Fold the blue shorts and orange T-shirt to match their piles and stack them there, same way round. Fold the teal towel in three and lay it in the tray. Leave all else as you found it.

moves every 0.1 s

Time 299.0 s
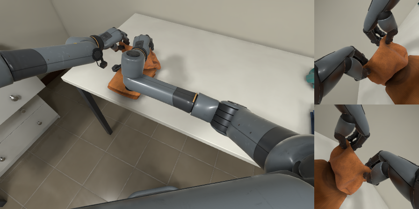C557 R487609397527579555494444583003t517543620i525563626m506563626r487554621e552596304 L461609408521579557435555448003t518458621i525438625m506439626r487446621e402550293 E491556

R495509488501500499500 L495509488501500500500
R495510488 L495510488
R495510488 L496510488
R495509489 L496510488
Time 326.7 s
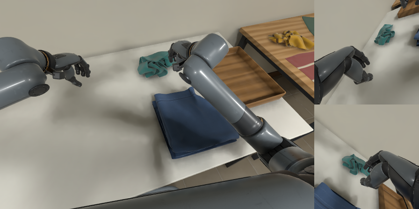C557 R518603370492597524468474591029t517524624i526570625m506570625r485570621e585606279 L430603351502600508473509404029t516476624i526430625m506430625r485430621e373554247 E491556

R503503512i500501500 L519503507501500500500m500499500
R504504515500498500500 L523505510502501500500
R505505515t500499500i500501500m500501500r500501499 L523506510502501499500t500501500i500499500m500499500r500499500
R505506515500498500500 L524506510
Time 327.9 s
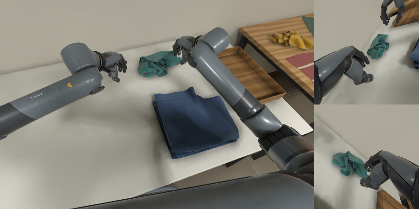C557 R526611391490597523460475588034t517522623i526572625m506572625r485572621e586601287 L464612365505599515470516406034t517478624i526428625m506428625r485428621e389576271 E491556

R510510518 L528510513501501500500e519509518
R510510517499498500500 L527510513e520508518
R510511516499498500500 L526511513e521509517
R511510516499498500500 L526511514e522508516
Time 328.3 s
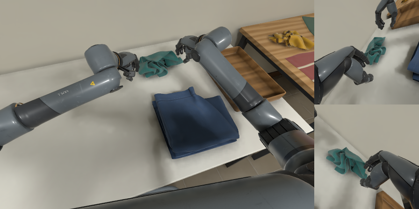C557 R531616399489597522457476587034t517522623i526572625m506572625r485572621e585598290 L476616371505599516469517406034t517478624i526428625m506427625r485428621e398580279 E491556

R512511516499499499500 L525511514e522507514
R512511516499499499500 L524511513e522507513
R511512515 L523512512e522507512
R511511514500498500500 L522511512e521505511
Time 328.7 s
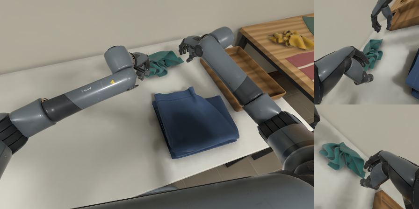C557 R535621405490597520455478587034t517522623i526572625m506572625r485572621e585596294 L486621376505599516469516406034t517478624i526428625m506427625r485428621e408583286 E491556

R511511513499498499500 L520511511e521504510
R511510513499499499500 L519511511e520504508
R509509511499499500500 L517509510501500499500e519503507
R506505506 L510505506e511501504
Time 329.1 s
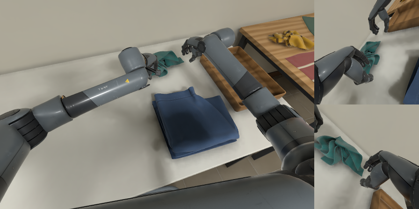C557 R541626411490598518453479586034t517522623i526572625m506572625r485572621e583593298 L495626382505599516469517406034t517478624i526428625m506427625r485428621e417584290 E491556

hold
L500500499
hold
R500500500
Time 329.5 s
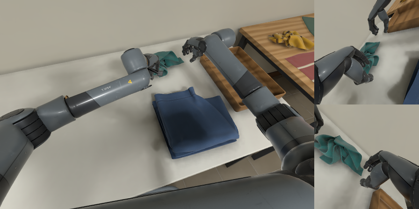C557 R541626412490598518453479586034t517522623i526572625m506572625r485572621e583593298 L497627382506598517469517406034t517478624i526428625m506427625r485428621e418585290 E491556

hold
L499500500
hold
L499500500
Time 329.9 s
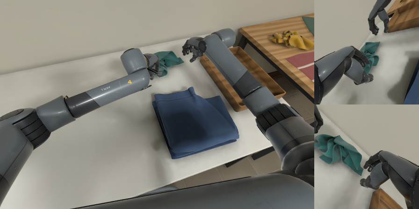C557 R541627412490598518453479586034t517522623i526572625m506572625r485572621e583593298 L496627382506598517469517406034t517478624i526428625m506427625r485428621e418585290 E491556

hold
hold
hold
R499499505499498498500i500499500 L504498504498497501500m500501500
R498498510497495497500m500499500r500498500 L508497509496495501500t500499500r500502500
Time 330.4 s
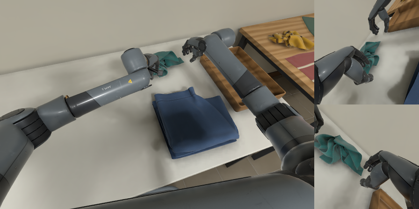C556 R541627413491598517452480585034t517522623i526572625m506572625r485572621e583592299 L497627383505599515471516406034t517478624i526428625m506428625r485428621e420584291 E491556

R497497513495494497500t501505499i500497499m500498499 L511497511496495501500t500495499i500503499
R497498514495494497500t500502500i500498500m500497500 L511497512495494501500t500498500i500502500m500502500r500502500
R497496514495494496500t500505500i500497500m500498500r500499500 L512496512495493501500t500495499i500502499
R497496513495493496500t501512498i499493499m500497499r500498500 L511496511495494501500t501489498i500506499m500504499r500502500
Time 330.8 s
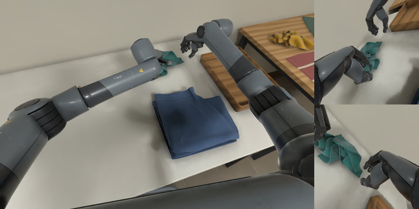C557 R540626418494599509443490581028t517525623i526570625m506570625r485570621e576583308 L501625388502600508480509402029t517475623i526430624m506430625r485430621e429581296 E491556

R497496513496494497500t500501500i500499500m500499500 L510497511496495501500t500499500i500500501m500501500
R497496511496495497500 L509497510497495501500t500494499i500504500m500503499
R498498506 L506498506498497501500t499506501i500499500m500500501
Rt500497501 Li500499500
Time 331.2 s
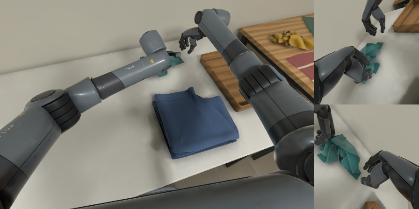C557 R539624422498600503437496577025t517527623i525568625m506569625r485569621e568574316 L505624392500600503486503401020t517470622i525434624m506432624r485431621e438577299 E491556

R500499499 Lm500499500
L500499499
hold
hold
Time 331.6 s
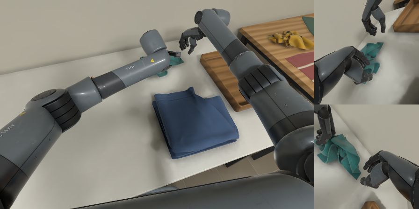C557 R539624422498600503437496577027t517525624i525568625m506569625r485569621e568575316 L505624392500600503486503401027t517475623i525432624m506431624r485431621e438577299 E491556

R500502500e501502500 L500502500e498502500
R500509500e501508500 L500508499e499508500
R500517500e500516500 L500517500e499516500
R499523500e499521500 L500523500e500521500
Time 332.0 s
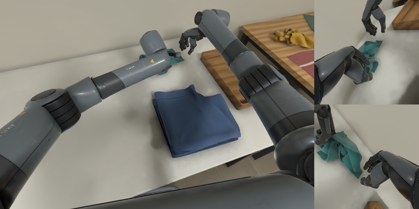C556 R539625423498600503437496578027t517525624i525568625m506569625r485569621e568575316 L505624392500600503486503401027t517475623i525432624m506431624r485431621e438577299 E491556

R499525500e498522500 L500525500e501523499
R500522500e499520500 L500523500e501521499
R500518500e500519500 L500518500e499519500
R500511500e502517500 L500510500e498516501
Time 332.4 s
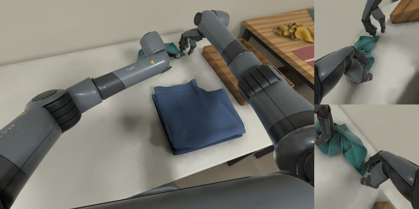C557 R539626423498600503437496578027t517525624i525568625m506569625r485569621e567575316 L505625392500600503486503401027t517475623i525432624m506431624r485431621e438578299 E491556

hold
R500499500
hold
L500501499
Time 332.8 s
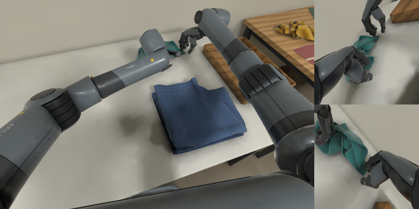C557 R539624423498600503437496578027t517525624i525568625m506569625r485569621e568574316 L505624392500600503486503401027t517475623i525432624m506431624r485431621e438577299 E491556

hold
L500502500
R500502499 L499503499
R500503499 L498505499
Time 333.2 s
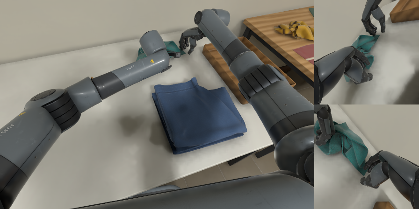C557 R539624422498600503437496578027t517525624i525568625m506569625r485569621e568575316 L505624392500600503486503401027t517475623i525432624m506431624r485431621e438577299 E491556

R500504500 L498505500
R500504500 L498506500
R500504500 L499506500
R500504500 L500505502
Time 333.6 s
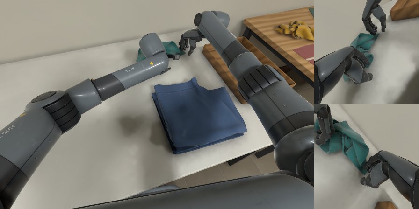C557 R539626422498600503437496578027t517525624i525568625m506569625r485569621e567575316 L504627392500600503486503401027t517475623i525432624m506432624r485431621e438578299 E491556

R499503501 L500505503
R499503502 L500504504
R499502502 L500503505r500499500
R499502502 L501503506m500499501
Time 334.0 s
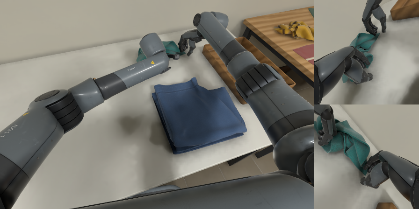C556 R539627423498600503437496578027t517525624i525568625m506569625r485569621e566574317 L505628394500600504486504401027t517475623i525432624m506432624r486432621e440578299 E491556

R499501502 L501503506
R498501502 L501503506
R498501502 L501503506m500498501r500498501
R499501502 L500503506
